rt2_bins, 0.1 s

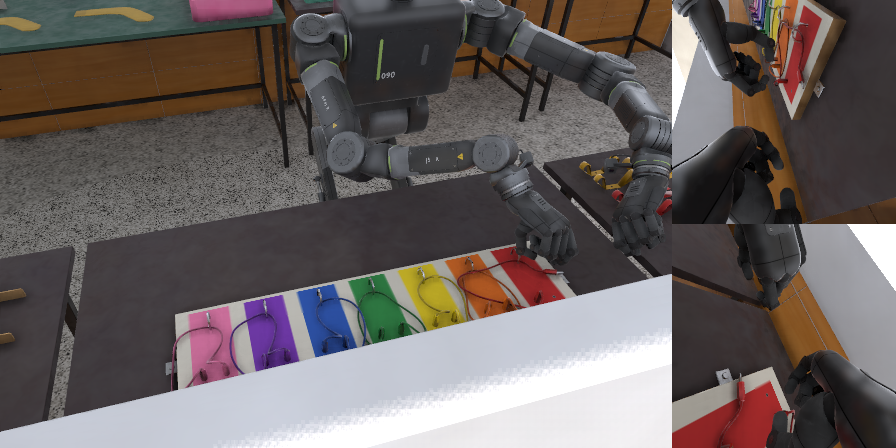R 690 59 70, 34 -10 -93, 80 56 23, 12, tips 18 28 107, 17 66 108, 6 43 74, -10 40 66, -22 39 59. L 731 246 85, 69 15 -71, -21 98 0, 13, tips 18 -27 106, 18 -66 108, 6 -44 74, -10 -40 66, -21 -40 59. Base. Camera 1248 -473 748, -74 19 -65, 26 97 -1

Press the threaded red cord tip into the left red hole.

0 127 129 128 138 135 120 224 128 128 128 128 128 128 128 128 128 128 128 128 128 128 128 128 128 128 128 128 128 222 128 128 128 128 128 128 128 128 128 128 128 128 128 128 128 128 128 128
